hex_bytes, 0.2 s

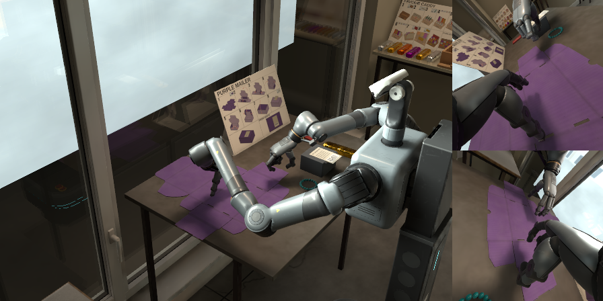R 214 1180 1769, -1 100 0, -98 -1 -21, 29, tips 17 15 108, 27 77 109, 6 44 75, -13 40 67. L -21 1192 1673, 0 100 1, -56 1 -83, 96, tips 17 13 122, 29 -106 123, 6 -107 125, -18 -107 121. Camera 1263, 0 53 85, 100 0 0

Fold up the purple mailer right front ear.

7FD801844800800800B338008008008008008008008008008008008007F37E38848027FF859000800800800800800800800800800800800800
